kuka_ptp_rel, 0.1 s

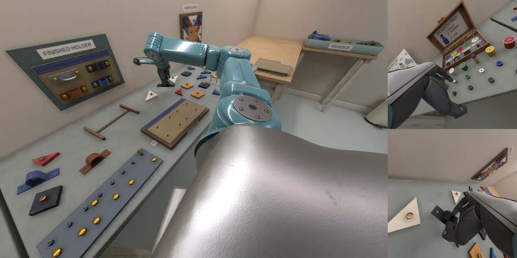R joints 113 91 -93 93 53 -90 80, 441 -665 59, 0 -1 -100, 17 -99 1, 11, tips 18 28 107, 18 63 108, 6 45 63. L joints 116 79 -78 133 77 -84 54, 467 308 132, 0 0 -100, -100 0 0, 47, tips 15 -5 124, 16 -89 125, 6 -44 74. Torso joints 176. Base. Head -76 46. Camera 147 -79 379, 17 -68 -72, -97 -24 0

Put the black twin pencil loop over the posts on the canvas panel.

R: PTP_REL {A1 1.70, A2 4.68, A3 -0.84, A4 5.83, A5 0.93, A6 2.33, A7 -4.81}
R: GRIP(0.0)
L: PTP_REL {A1 -0.06, A2 0.00, A3 -0.05, A4 0.03, A5 -0.07, A6 0.05, A7 0.04}
L: GRIP(47.3)
